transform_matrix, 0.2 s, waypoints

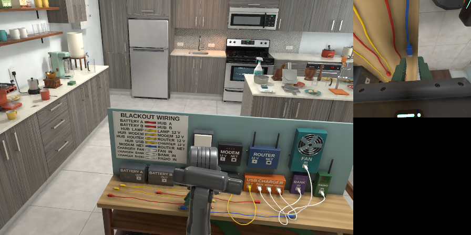R 386 69 57, -1 50 -87, -100 -3 0, 25. Base. Camera -682 6 983, 91 10 -40, 12 -99 2
matrix: 0.028 -1.000 -0.013 0.386 -0.865 -0.031 0.502 0.069 -0.502 -0.002 -0.865 0.057; gripper: 0.025
base: 0.000 0.000 0.000

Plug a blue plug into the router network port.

matrix: 0.020 -1.000 -0.009 0.389 -0.865 -0.022 0.502 0.074 -0.502 -0.002 -0.865 0.044
base: 0.000 0.000 0.001
